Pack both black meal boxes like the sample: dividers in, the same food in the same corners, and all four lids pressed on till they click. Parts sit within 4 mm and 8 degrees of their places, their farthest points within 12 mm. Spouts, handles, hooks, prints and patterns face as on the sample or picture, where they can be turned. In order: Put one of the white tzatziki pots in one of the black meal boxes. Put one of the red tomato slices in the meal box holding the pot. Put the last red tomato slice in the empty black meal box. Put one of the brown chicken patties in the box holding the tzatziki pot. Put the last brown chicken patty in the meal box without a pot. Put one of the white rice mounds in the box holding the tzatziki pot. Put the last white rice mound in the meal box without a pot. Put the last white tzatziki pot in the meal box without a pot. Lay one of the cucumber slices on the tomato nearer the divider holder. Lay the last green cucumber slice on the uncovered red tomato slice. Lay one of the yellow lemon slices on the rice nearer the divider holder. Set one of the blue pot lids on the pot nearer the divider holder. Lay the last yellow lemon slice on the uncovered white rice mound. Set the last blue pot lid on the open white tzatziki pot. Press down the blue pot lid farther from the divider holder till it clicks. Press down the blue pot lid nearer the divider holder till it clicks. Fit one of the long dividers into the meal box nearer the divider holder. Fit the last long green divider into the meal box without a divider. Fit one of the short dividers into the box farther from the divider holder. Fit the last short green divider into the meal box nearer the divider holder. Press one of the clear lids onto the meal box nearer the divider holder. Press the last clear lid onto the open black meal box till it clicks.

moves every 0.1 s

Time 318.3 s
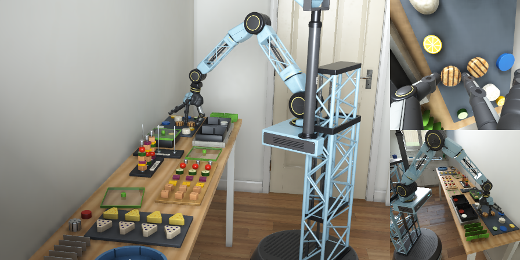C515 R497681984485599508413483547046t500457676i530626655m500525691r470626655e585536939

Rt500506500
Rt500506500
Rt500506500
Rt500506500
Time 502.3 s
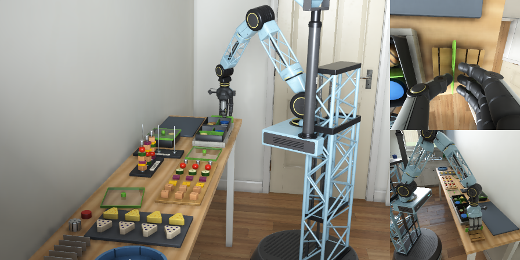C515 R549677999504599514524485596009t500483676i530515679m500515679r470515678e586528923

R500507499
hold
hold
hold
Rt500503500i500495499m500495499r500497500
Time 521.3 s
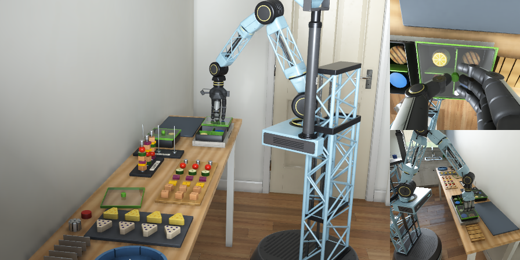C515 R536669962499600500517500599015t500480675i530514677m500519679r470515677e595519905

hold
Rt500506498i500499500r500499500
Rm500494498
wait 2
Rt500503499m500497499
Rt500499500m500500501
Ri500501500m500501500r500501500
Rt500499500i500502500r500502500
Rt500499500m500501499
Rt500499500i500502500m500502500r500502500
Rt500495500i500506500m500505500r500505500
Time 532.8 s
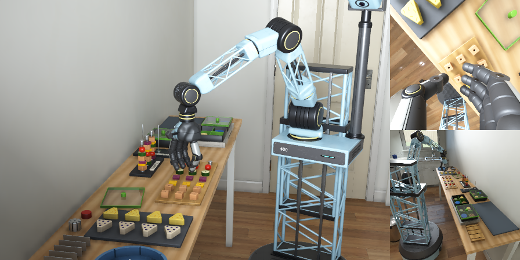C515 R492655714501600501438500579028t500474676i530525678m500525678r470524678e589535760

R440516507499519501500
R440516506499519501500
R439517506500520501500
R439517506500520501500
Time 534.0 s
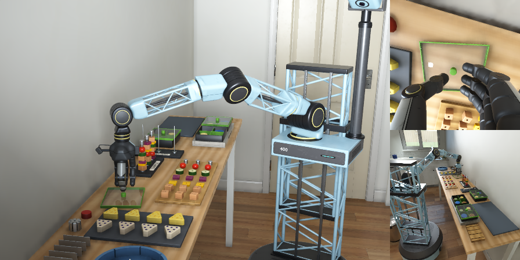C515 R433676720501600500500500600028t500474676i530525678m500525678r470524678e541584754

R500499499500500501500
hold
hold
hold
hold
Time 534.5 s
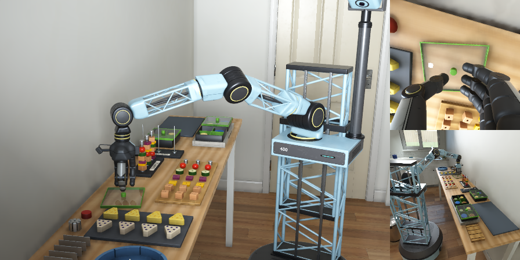C515 R433676720500600500500500600028t500474676i530525678m500525678r470524678e541583754

hold
R499506499
R499512498
R499515498
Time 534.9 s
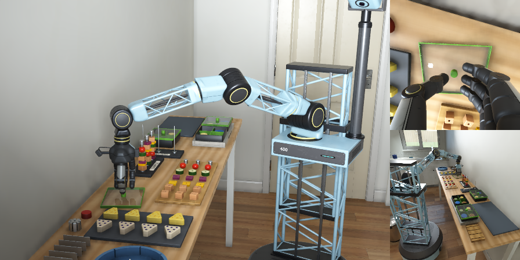C515 R432679720500600500500500600028t500474676i530525678m500525678r470524678e541585754

R500513499
R500510500
R500508500
R500505500
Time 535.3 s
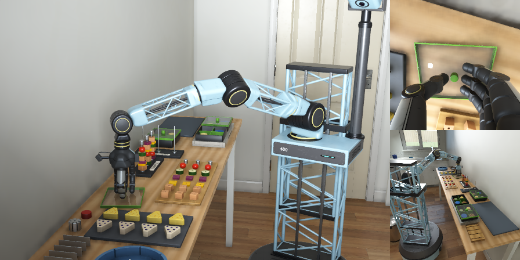C515 R432684719500600500500500600028t500474676i530525678m500525678r470524678e540587753

hold
hold
Rt500503500i500497500m500497500r500497500
Rt500505500i500494500m500496500r500496500
Ri500496500m500496500r500496500
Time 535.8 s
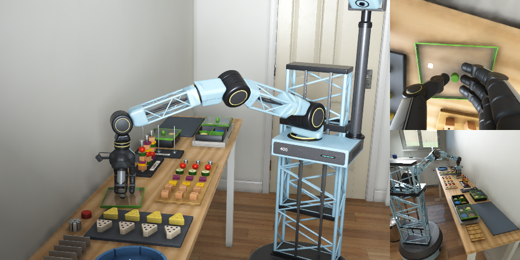C515 R432684719500600500500500600023t500476676i530521678m500522678r470522678e540587753

Rt500505500i500496500m500496500r500496500
Rt500505500i500496500m500496500r500496500
Rt500505500i500496500m500501500r500496500
Rt500501499i500501500m500499500r500501500
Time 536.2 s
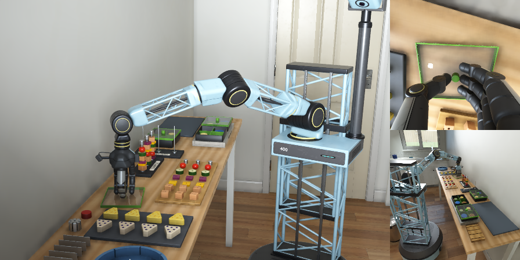C515 R432684719500600500500500600018t500480676i530517678m500521678r470517678e540587753

Rt500503498i500500499m500498499r500500499
Rt500505498i500499499m500496499r500499499
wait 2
Ri500499500m500496499r500499500
hold
Ri500499500r500499500
Rm500495499
R500496500
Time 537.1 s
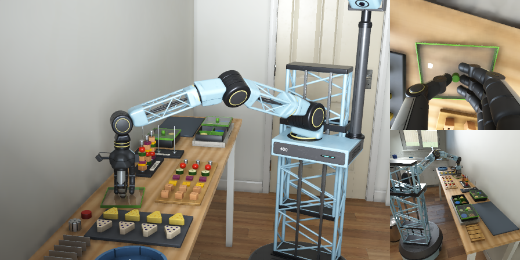C515 R432684719500600500500500600016t500481675i530516677m500520678r470516677e540587753

R500488500t500505498
R502474501
R506460502
R515459506t500504499e518470499
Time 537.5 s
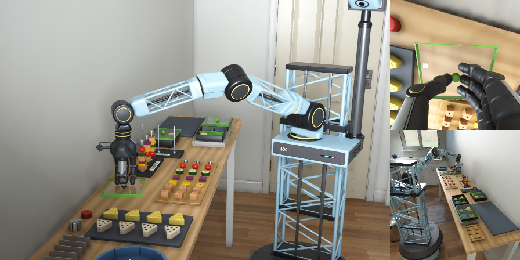C515 R434671720500600500500500600015t500482675i530516677m500521678r470516677e542582754

R527469514500501500500
R536479519
R543486523501501499500i500499500m500494498r500499500
R547494525501502499500
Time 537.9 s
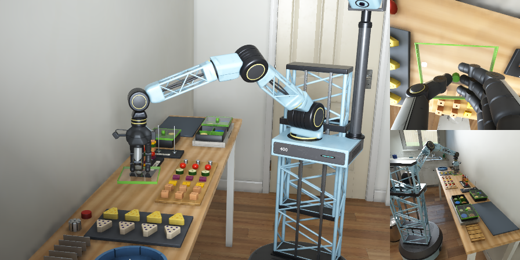C515 R451663729500600499502501600015t500482675i530515677m500521678r470515677e557562754

R550498529
R551497534501501500500
R550496540501502499500
R547497544501502499500
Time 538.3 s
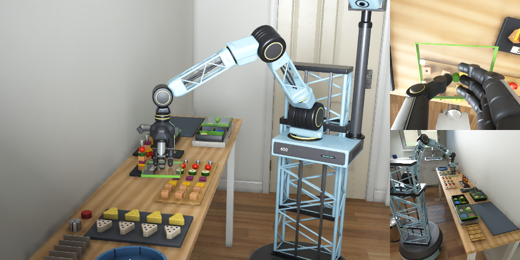C515 R472662745499600499504501600015t500482675i530515677m500521678r470515677e574543759

R541498549501502499500
R537498552
R534499554501502499500
R531499557
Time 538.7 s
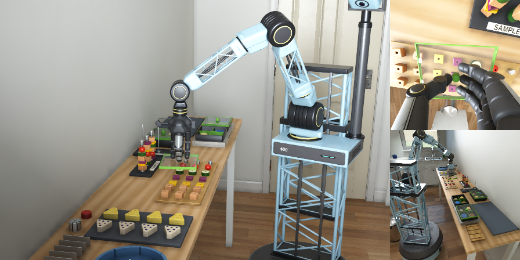C515 R489661768499600499507501600015t500482675i530515677m500521678r470515677e585530771

R527499558501501499500
R524500560501502499500
R524500560
R524499560501501500500
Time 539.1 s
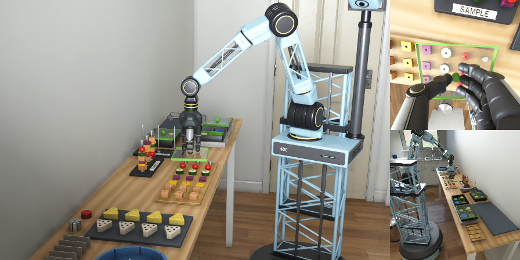C515 R500661793500600499508501600015t500482675i530515677m500521678r470515677e590522784

R523499560501502500500
R524500560
R523500560501502499500
R522499561
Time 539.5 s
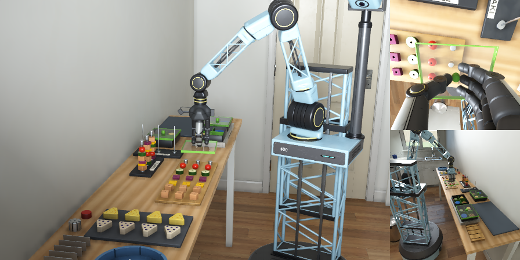C515 R510661820500600499511501599015t500482675i530515677m500521678r470515677e594516797

R520499561501502500500
R519500562
R517500562501501500500
R515499562501502500500
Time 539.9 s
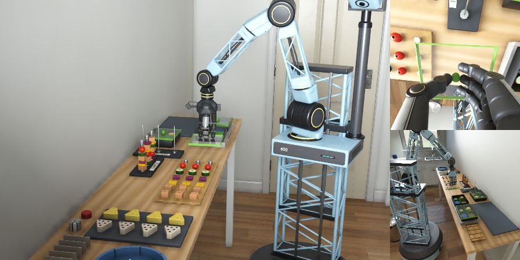C515 R518661847499600499513501599015t500482675i530515677m500521678r470515677e595514807

R514499563
R513499563501502499500
R510500562e477507510
R507500560501501500500e474509509
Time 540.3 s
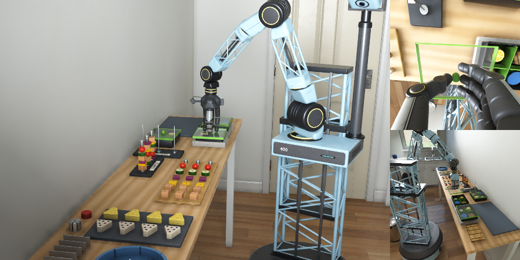C515 R523661874500600499515501599015t500482675i530515677m500521678r470515677e588515814

R506500558501501500500
R506499558501502500500
R507500558
R506501557501501500500
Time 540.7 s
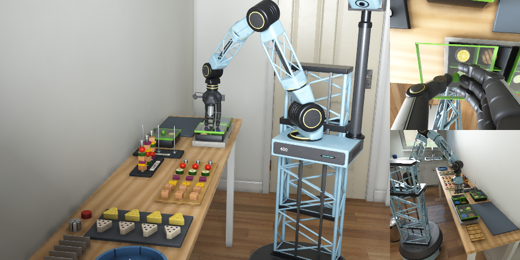C515 R526661899500600499517501598015t500482675i530515677m500521678r470515677e577519822

R505503550501501500500
R503508534
R502511518501501500500
R501508506
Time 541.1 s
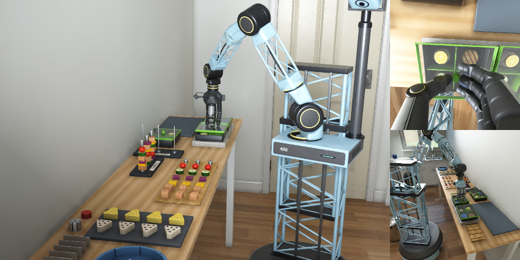C515 R527665913500600500519500598015t500482675i530515677m500521678r470515677e568524831

hold
hold
hold
hold
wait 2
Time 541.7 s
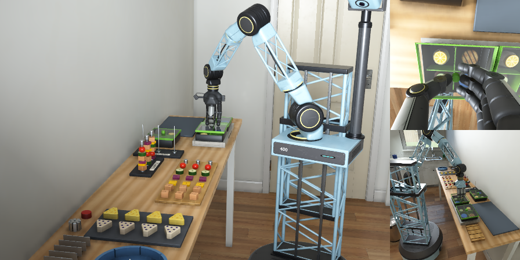C515 R527665912500600500519500598015t500482675i530515677m500521678r470515677e568525831

R499503499
R499507498500501500500m500493498
R499508498
R499507498
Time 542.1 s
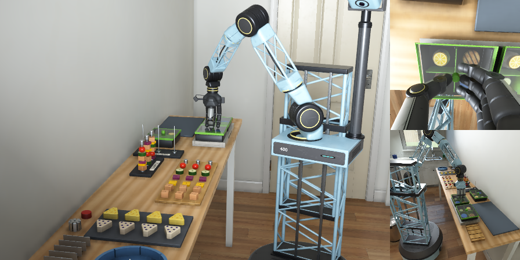C515 R526668912500600500520500598015t500482675i530515677m500520678r470515677e566525831

R500506499
R500505500
hold
hold
R501506500
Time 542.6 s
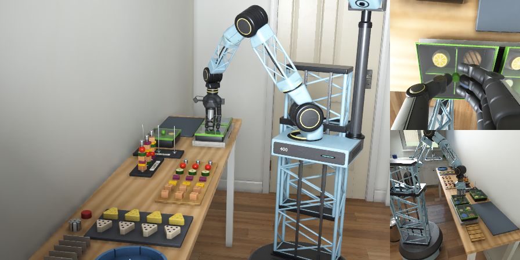C515 R526669912500600500520500598015t500482675i530515677m500520678r470515677e565526831

R500510499
R500513499
R500516498t500505498m500494499
hold
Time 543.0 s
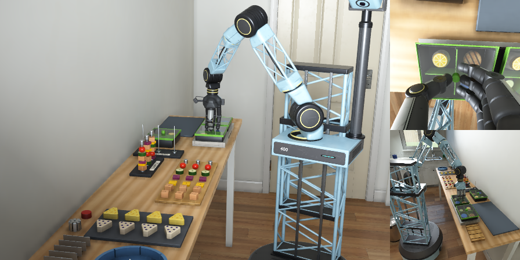C515 R526670912500600500520500598015t500482674i530515677m500521677r470515677e564526832

hold
hold
R501511499
R501506500
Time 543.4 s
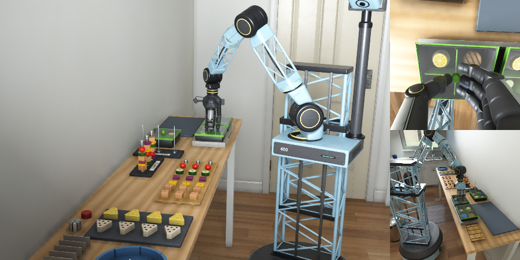C515 R526670912500600501520499598015t500482674i530515677m500521677r470515677e564527831

R501502500
R501498500
R501497500
hold
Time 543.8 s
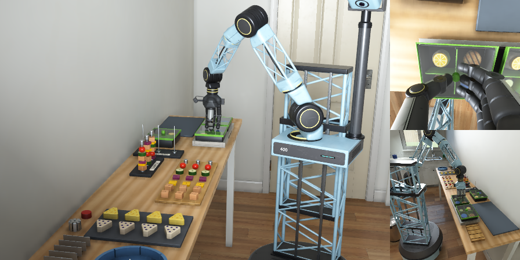C515 R526669912500600500520500598015t500483674i530515677m500521678r470515677e565526831

Rt500504499
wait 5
Rt500502499m500497499
Rt500501500m500500501
Rt500499500i500501500m500501500r500501500
Rt500499500
Rt500499500i500502500m500501499r500502500
Rt500498500i500502500m500502500r500502500
Rt500494500i500506500m500505500r500506500
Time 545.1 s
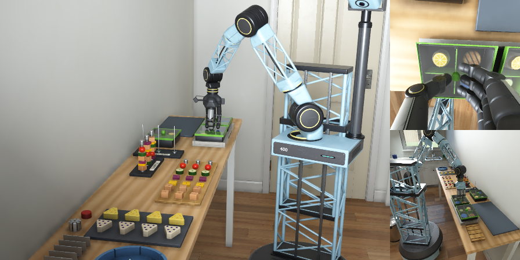C515 R526669912500600500520500598020t500480675i530517677m500523679r470517677e565526831

Rt500494500i500507501m500503500r500506501
Ri500506501r500506501
Rt500497501m500499500
hold
Ri500501500
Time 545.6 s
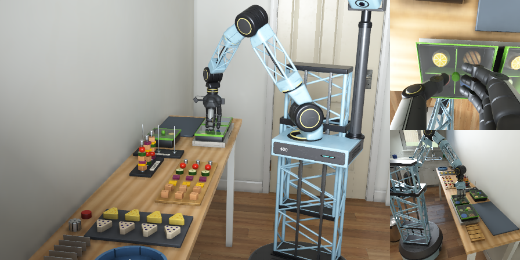C515 R526669912500600500520500598027t500474676i530524678m500524679r470524678e565526831

Rt500499500
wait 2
R500491500i500501500
R501480500
R505467499
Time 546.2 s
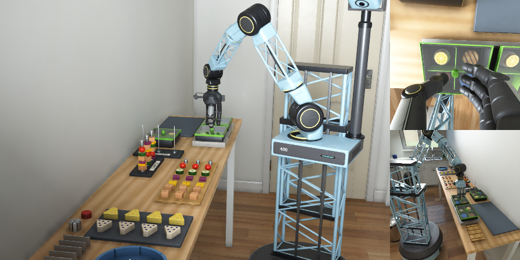C515 R527663912500600500520500598028t500473676i530525678m500524679r470524678e568524830

R509458497
R516456496
R521460496499500500500
R519471497
